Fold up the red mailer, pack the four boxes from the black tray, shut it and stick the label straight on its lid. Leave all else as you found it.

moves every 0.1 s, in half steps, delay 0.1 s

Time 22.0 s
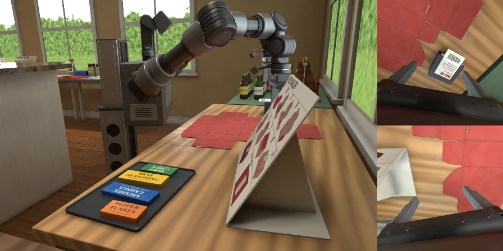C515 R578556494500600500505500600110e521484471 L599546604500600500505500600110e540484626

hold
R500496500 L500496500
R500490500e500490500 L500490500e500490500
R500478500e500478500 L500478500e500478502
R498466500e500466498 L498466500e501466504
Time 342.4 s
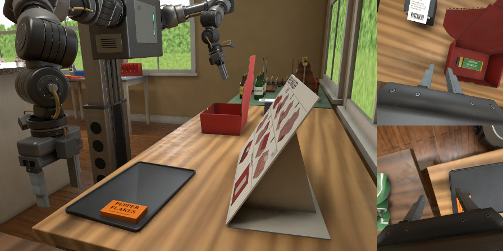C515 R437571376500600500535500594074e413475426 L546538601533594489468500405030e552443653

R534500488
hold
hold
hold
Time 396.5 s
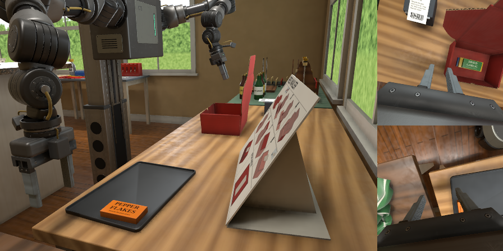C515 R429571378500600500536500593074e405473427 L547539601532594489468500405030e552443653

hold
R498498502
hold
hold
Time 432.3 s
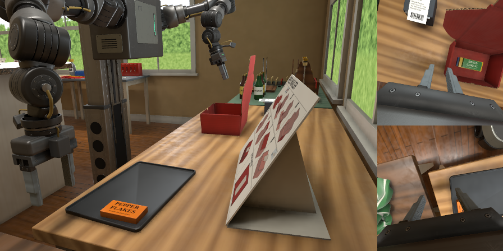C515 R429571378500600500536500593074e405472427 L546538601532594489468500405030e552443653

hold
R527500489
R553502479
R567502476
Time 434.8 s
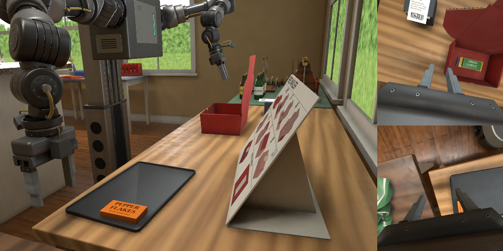C515 R430571378500600500536500593074e405473427 L546538601533594489468500405030e552443653

hold
hold
R525498492
R553500480
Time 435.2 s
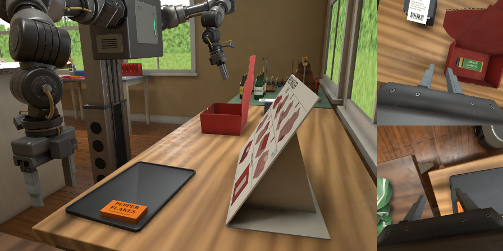C515 R430571378500600500536500593074e406473427 L546538601532594489468500405030e552443653

R569502476e581530498
R557502480
R534498488
hold
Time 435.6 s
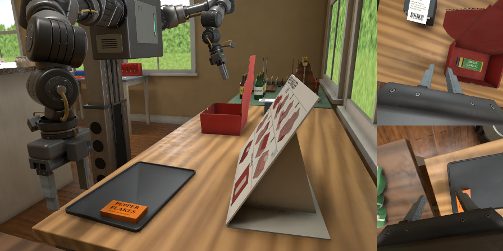C515 R442571374500600501536499593074e420478426 L547539601532594489468500405030e552443653

R498498500
hold
hold
R473502509
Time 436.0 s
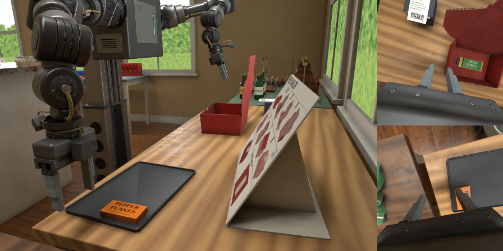C515 R442571374500600500536500593074e421478426 L546538601533594489468500405030e552443653

R445500520
R429496523
R441496521
R464498514
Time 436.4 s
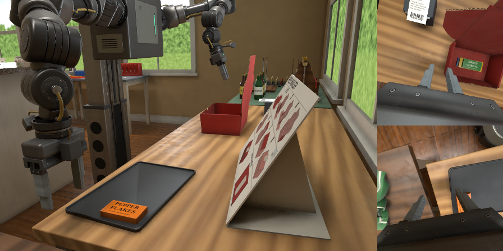C515 R432571377500600500536500593074e407473427 L546538601532594489468500405030e552443653

hold
hold
hold
hold
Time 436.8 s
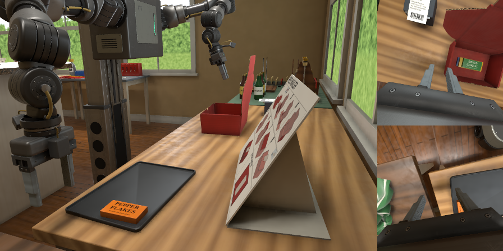C515 R429571378500600500536500593074e405472427 L547539601532594489468500405030e552443653

R525500490
R551500481
R565502478
R557500480
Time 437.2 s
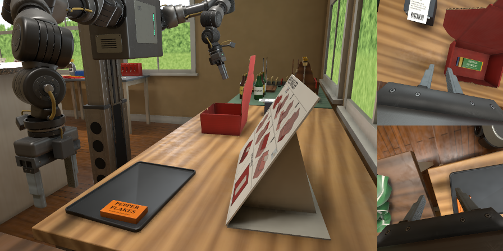C515 R435571376500600500536500593074e414477426 L546538602533594489468500405030e552443653

R534500488
R513498496
hold
hold
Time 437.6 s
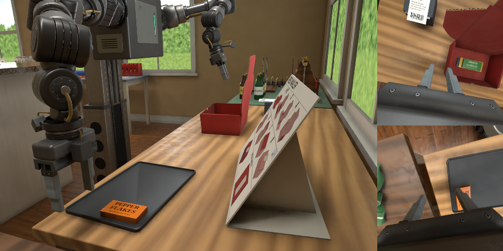C515 R441571374500600500536500593074e420479426 L546538601532594489468500405030e552443653

hold
R475502510
R449500519
R433498524
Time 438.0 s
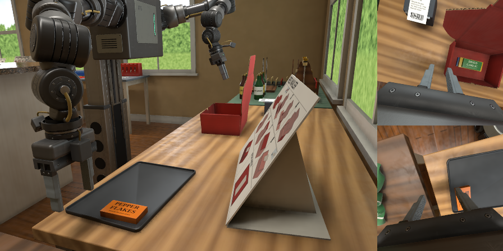C515 R439572375500600500536500593074e413477426 L547539601532594489468500405030e552443653

R443496520
R464498514
hold
hold
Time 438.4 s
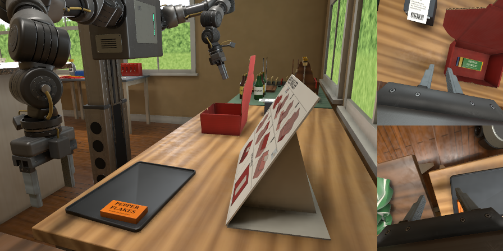C515 R429571378500600500536500593074e405472427 L546538601533594489468500405030e552443653

hold
hold
R525498492
R551498481
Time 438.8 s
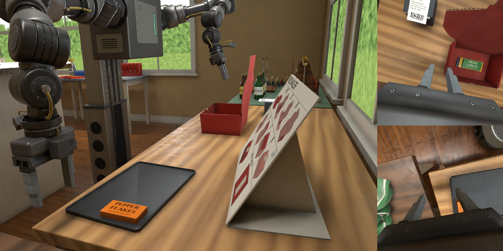C515 R429571378500600500536500593074e406473427 L546538601532594489468500405030e552443653

R565500478
R557502480
R535500490
hold
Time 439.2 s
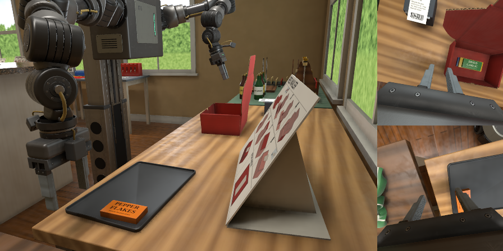C515 R441571374500600500536499593074e420479426 L547539601532594489468500405030e552443653

hold
hold
hold
R471502509
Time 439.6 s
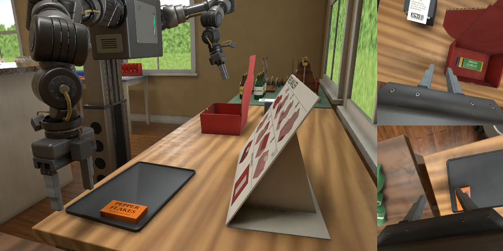C515 R441571374500600500536500593074e420479426 L546538601533594489468500405030e552443653

R441500521
R425498525
R435496524
R462498515
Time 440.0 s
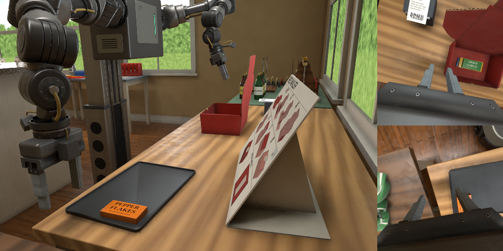C515 R431571378500600500536500593074e405473427 L546538601532594489468500405030e552443653

hold
hold
hold
hold
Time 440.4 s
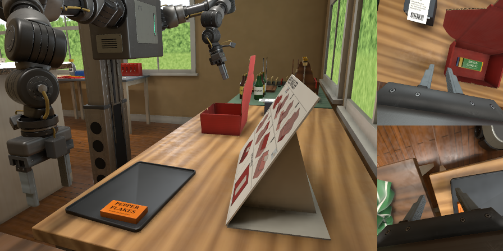C515 R428571379500600500536500593074e403472427 L547539601532594489468500405030e552443653

R525498492
R552498483
R568500480
R558502482
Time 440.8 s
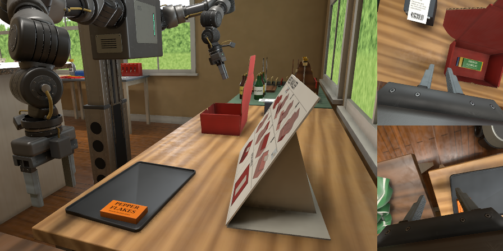C515 R434571377500600500536500593074e411477426 L546538602533594489468500405030e552443653

R534500488
hold
hold
hold
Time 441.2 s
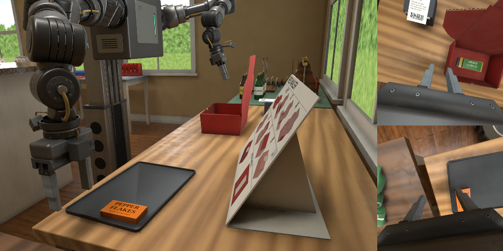C515 R440571375500600500536500593074e417479426 L546538601532594489468500405030e552443653

hold
R523502492
R542502485
R552504483e611522507
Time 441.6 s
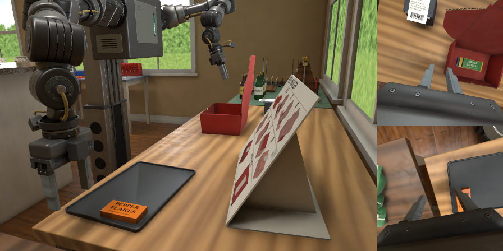C515 R442571374500600500536500593074e424481427 L546538601533594489468500405030e552443653

R544502484e613520517
R530496487
hold
hold
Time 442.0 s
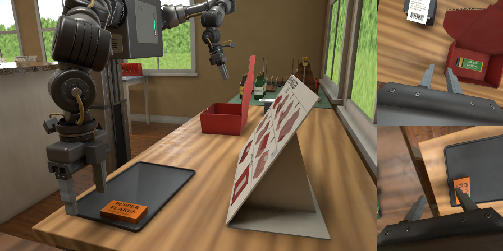C515 R450571371500600500536500593074e440483429 L547539601532594489468500405030e552443653

hold
hold
R502500500
R498502502
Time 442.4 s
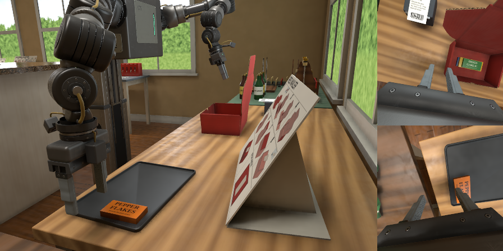C515 R449571371500600500536500593074e440483429 L546538601533594489468500405030e552443653

R483502509e450492491
R464500514e405484482
R453494512e390476485
R450494515e401474491
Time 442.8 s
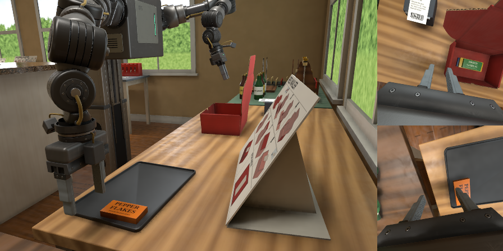C515 R445572372500600500536500593074e426481427 L547539601532594489468500405030e552443653

R447498520
R457498520
hold
hold
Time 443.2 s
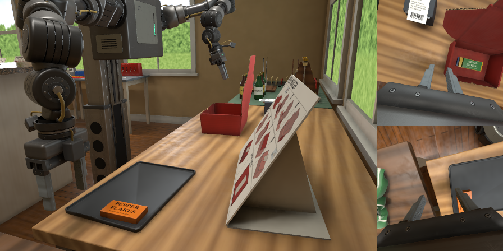C515 R436571376500600500536500593074e412477426 L546538601532594489468500405030e552443653

R500500500
hold
R504500499
R525500490
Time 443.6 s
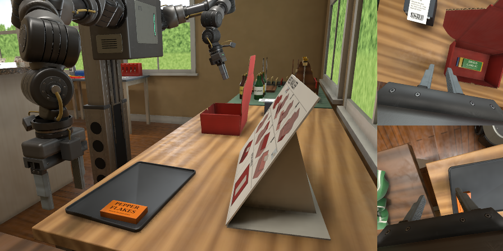C515 R436571376500600500536500593074e413477426 L546538601532594489468500405030e552443653

R549500481
R563502479
R558502482
R536498488
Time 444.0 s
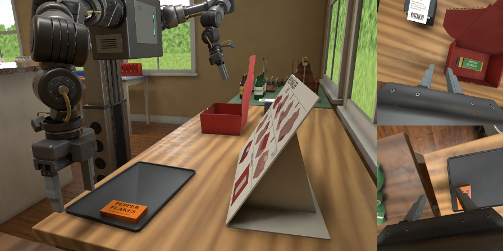C515 R445571372500600501536499593074e431482427 L546538601532594489468500405030e552443653

hold
hold
hold
hold
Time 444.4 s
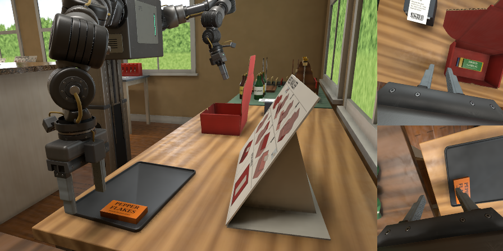C515 R448571371500600500536500593074e437483428 L546538602532594489468500405030e552443653

hold
hold
R502500500
R500500500
